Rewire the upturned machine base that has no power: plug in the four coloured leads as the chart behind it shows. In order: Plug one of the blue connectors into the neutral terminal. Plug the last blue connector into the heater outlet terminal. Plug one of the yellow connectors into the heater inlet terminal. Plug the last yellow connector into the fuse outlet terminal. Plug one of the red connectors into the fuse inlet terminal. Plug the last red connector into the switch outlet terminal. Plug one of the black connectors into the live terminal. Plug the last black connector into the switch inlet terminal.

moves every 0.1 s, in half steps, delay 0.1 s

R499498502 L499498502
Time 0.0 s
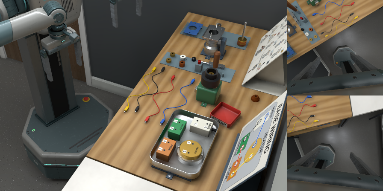C544 R423757556500600500427500432128e346700522 L483748635500600500427500432128e539685698

B501498501
B505492504
B511483509
B516474514
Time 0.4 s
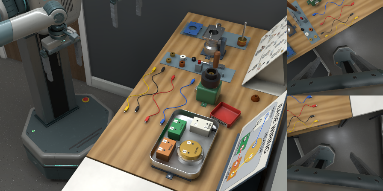C544 R424757555500600500427500432128e347700521 L483748634500600500427500431128e538685698

B521466519
B526459522
B531453526
B534448528
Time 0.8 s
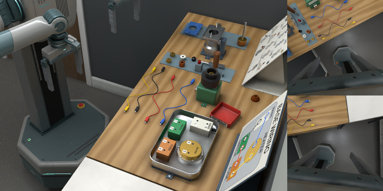C544 R427757538500600500432500427128e352700498 L481748620500600500432500427128e532685688

B537445531
B538442533
B540440534
B540439534
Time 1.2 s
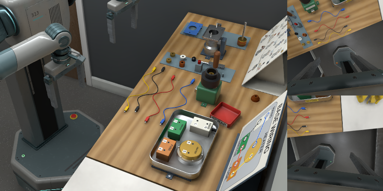C544 R432757518500600500438500422128e360700476 L480748605500600500438500422128e526685678

B540439533
B538441532
B536445530
B533450528
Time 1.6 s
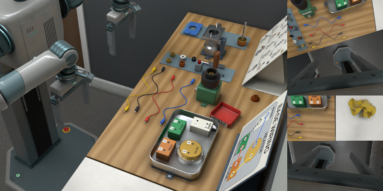C544 R441757494500600500445500416128e373700446 L480748585500600500446500416128e519685663

B529455526
B525460522
B520468518
B515476513
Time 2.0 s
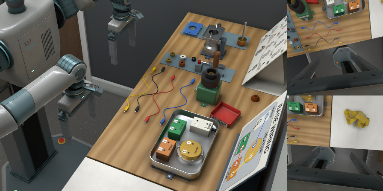C544 R449757477500600500452500412128e387700420 L481748570500600500452500412128e514685649

B510485509
B505492504
hold
hold
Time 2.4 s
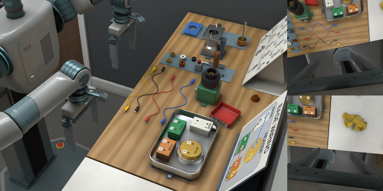C544 R451757473500600500453500412128e390700416 L482748567500600500453500411128e513685646

hold
hold
hold
R485494486 L509510495498490506460
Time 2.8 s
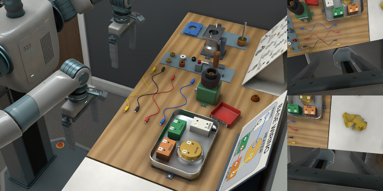C544 R451757474500600500453500412128e390700416 L482748567500600500453500411128e513685646

R471488472 L519520492495478509460
R449482448 L530534488493468515460
R434480429 L535540484491462518460
R422478415 L539544482491458521460
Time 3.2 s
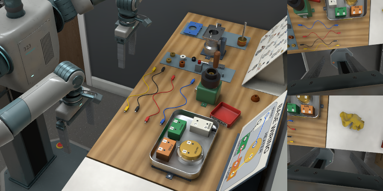C544 R446756468500600500453500412128e384701414 L485752566494600497464495407074e514689648

R417476408e381518481 L540544480491456521468
R419476412e384518487 L540544480491456521500
R425478420e396514494 L540544480491458521500
R440484436 L540544480490458520500
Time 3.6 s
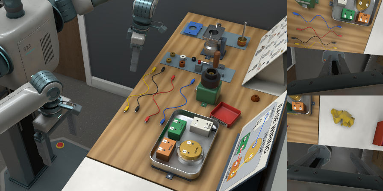C544 R431752452500600501453501412128e360705410 L493760562482598489493487401027e515699654

R457488454 L542546482490458520500
R475494473 L542546482490456520500
L542546482491456521500
L542544482491456521500
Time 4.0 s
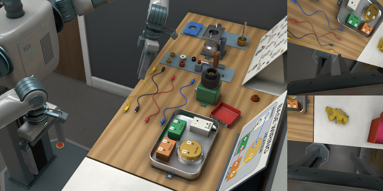C544 R426750445500600500453501412128e352706410 L499767559475595479516483403027e515705657

L540544480491456521500e498538519
L539544482490458520500e496534522
L537546481490458520500
L539548482490458520500
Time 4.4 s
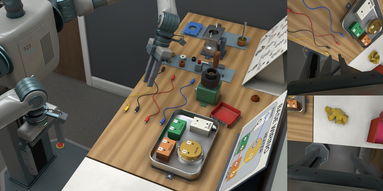C544 R426750445500600500453500412128e352706410 L506775555470590468541482411027e515712661

L539546479491456521500
L539548479491456521500
L536548480491456521500
L535548481490456520500
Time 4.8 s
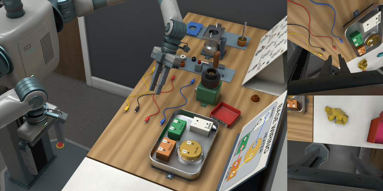C544 R426750445500600500453500412128e352706410 L513783552468584456564485425027e514718663

L533548480490456520500
L531550479490458520500
L527552478491458521500
L524554478491458521500
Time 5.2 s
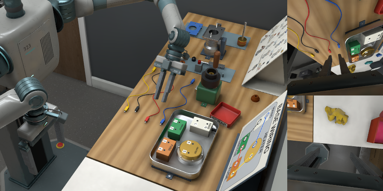C544 R426750445500600500453500412128e352706410 L518791548471578444582490444027e513725666

L519552479493458520500
L513544483492464517500e496522505
L507532488493472512500e496518505
L500518493e499508502
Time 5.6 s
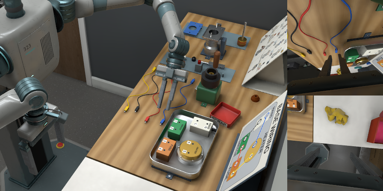C544 R426750445500600500453500412128e352706410 L522800545476572435593499464027e512731667

L497508498498492503500e499506502
L498502499
hold
hold
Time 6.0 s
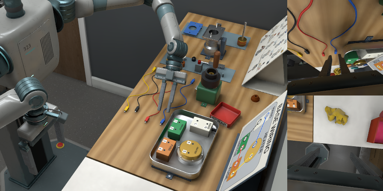C544 R426750445500600500453500412128e352706410 L522802544478570433595500469027e512732668

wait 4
R498496503 L496496502
R496496505
hold
hold
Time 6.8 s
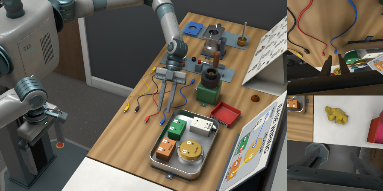C544 R426750445500600500453500412128e352706410 L522802544478570433595500469027e512732668

hold
hold
L493516487
L488534473503500500500
L486546466
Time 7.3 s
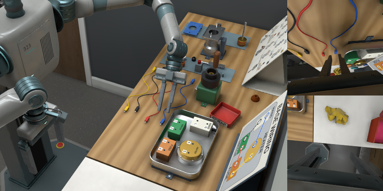C544 R426750446500600500453500412128e352706410 L521803543478570433595500469027e512732667

L489544469
L493530480
hold
hold
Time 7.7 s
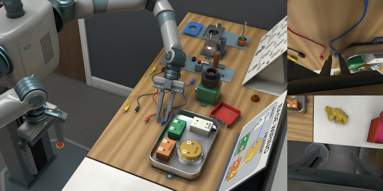C544 R426750445500600500453500412128e352706410 L520810538478571434595501469027e514735661

hold
L499496502498500499473
hold
L499498502
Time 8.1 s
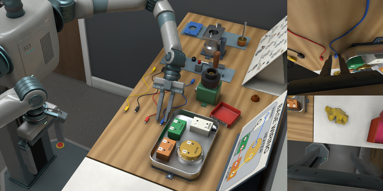C544 R426750446500600500453500412128e352706410 L520810538478571433595500469012e514735661

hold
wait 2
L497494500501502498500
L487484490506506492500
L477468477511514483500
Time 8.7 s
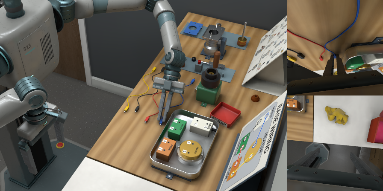C544 R426750446500600500453500412128e352706410 L520810538478571433595500469011e514736661

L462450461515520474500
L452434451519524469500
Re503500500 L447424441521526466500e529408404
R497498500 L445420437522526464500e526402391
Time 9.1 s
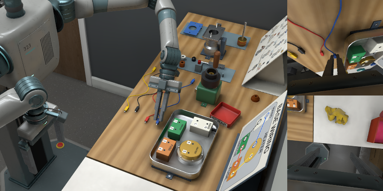C544 R426750446500600500453500412128e352706410 L514802531482579442590490458012e519724650

L447420434522526464500e519398381
L451420432521526466500
L459420428521528466500
L467420424521528466500
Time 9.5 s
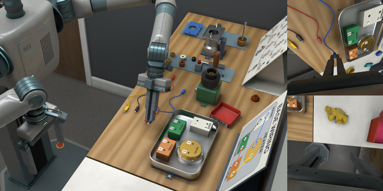C544 R426750445500600500453500412128e352706410 L506790521490588453581480445011e521711635

L485424421521528466500
L507432419520526465500
L542446432520526465500e474440386
L571462454520526465500e477456412
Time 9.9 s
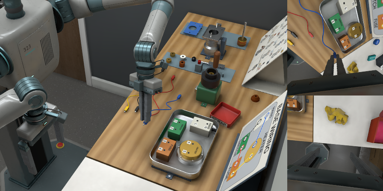C544 R426750445500600500453500412128e352706410 L503778508501594465566473430011e519697613

L593478483520526465500e483470444
L600492508520526465500
L600500527521526463500
L596504539521526463500
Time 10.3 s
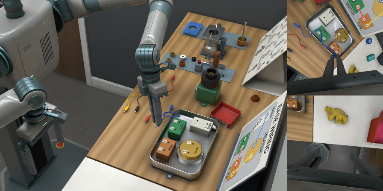C544 R426750445500600500453500412128e352706410 L516773502516596475549471418011e516690602

L591506545521528463500
L589510551521526463500e500494507
L590514554521526466500e500494510
L589516555521526466500e501498511
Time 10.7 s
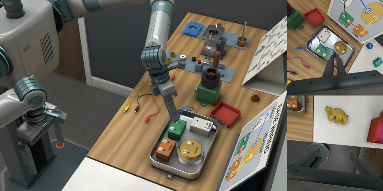C544 R426750445500600500453500412128e352706410 L532775509532593483529473408011e515689603

L587520554521526466500e503502512
L585524553521526463500e504508511
L583530549521526463500e505512509
L581536545521528463500e508522503
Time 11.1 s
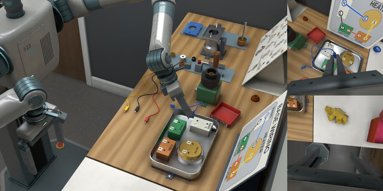C544 R426750445500600500453500412128e352706410 L547778517548587488510481402011e516688605

L575544537521528466500e512536501
L565548527521526466500e518560503
L547544518518522471500e519568502
L528534509513516477500e516562499
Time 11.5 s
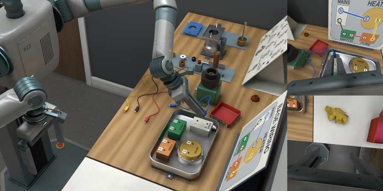C544 R426750445500600500453500412128e352706410 L561786524564576489489495401011e518696607

L513520503507510485500e510544500
Le508532503
L500502503
hold
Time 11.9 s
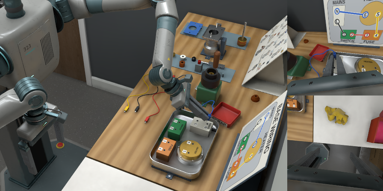C544 R426750445500600500453500412128e352706410 L564790524570571489483500401011e520702607

hold
hold
hold
L504504501499500489500
L507510500497500480500
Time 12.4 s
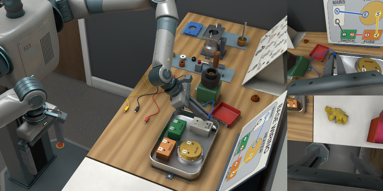C544 R426750445500600500453500412128e352706410 L564790524570571489483500401011e520702607

L506516499497502480500
L502516501
L500516503
L499518504498500499500
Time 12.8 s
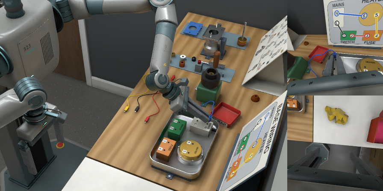C544 R426750445500600500453500412128e352706410 L565792524576564487483501401011e520706606

L498520503
L495524504499500502500
L495528504500500503500
L495538504501500508500
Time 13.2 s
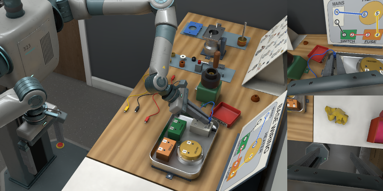C544 R425750445500600500453500412128e352706410 L565795524577563487483500401011e520708605

L498538503e500516493
L498540503
hold
hold
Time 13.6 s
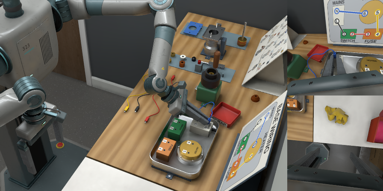C544 R425750446500600500453500412128e352706410 L564796524577562487483500401011e520710604

L500526503
L502514504502500507500
L502506504
L502502504500500503500
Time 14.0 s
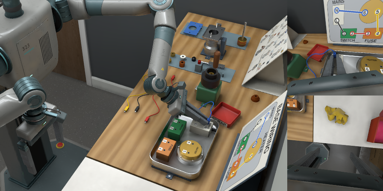C544 R425750445500600500453500412128e352706410 L564796524577563487484500401011e520710605

L502500504
hold
hold
L502500501502500501510
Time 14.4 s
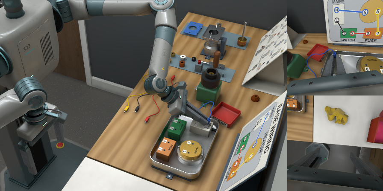C544 R426750445500600500453500412128e352706410 L564796524577563487483500401011e520709605

L502500501502500501507
L500498503500500503500
L500494503500500510500
L503490502501500516500
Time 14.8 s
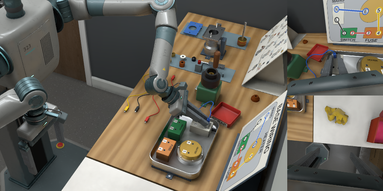C544 R426750445500600500453500412128e352706410 L565797524576564488483501401018e520709605

L504488501502500517500
hold
L502496501500500507500
hold
